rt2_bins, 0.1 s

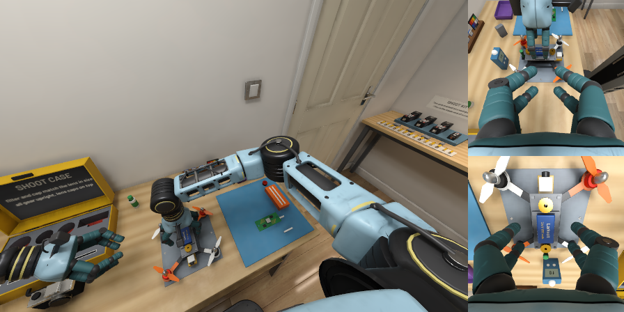R 410 26 902, 1 0 -100, 1 100 0, 74, tips 19 -46 131, 19 45 131, -19 45 131, -19 -45 131. L 393 194 991, -1 -79 -62, -100 2 0, 26, tips 19 21 131, 19 -21 131, -19 -21 131, -19 21 131. Base. Camera 130 -34 1460, 67 -32 -67, -42 -91 0

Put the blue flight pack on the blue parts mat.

0 128 128 128 128 128 128 84 128 128 128 128 128 128 128 128 128 128 128 128 128 128 128 128 128 128 197 128 128 128 128 128 128 128 128 128 128 128 128 128 128 128
